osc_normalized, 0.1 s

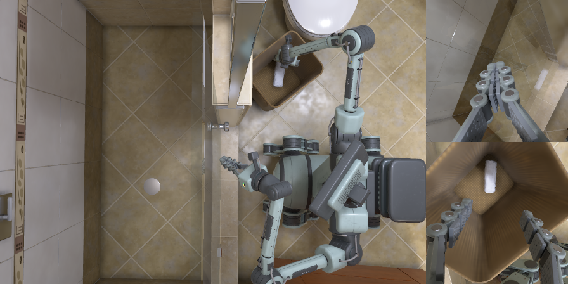R 242 -562 488, -14 -10 -99, -96 28 11, 72. L 521 -115 976, 64 -32 -70, -72 -57 -40, 0. Camera 524 -162 2293, 3 -1 -100, -100 -1 -3

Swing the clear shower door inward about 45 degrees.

[0.000, 0.000, 0.000, 0.000, 0.000, 0.000, -0.25, 0.042, -0.001, 0.000, 0.001, -0.011, 0.012, 1.00]
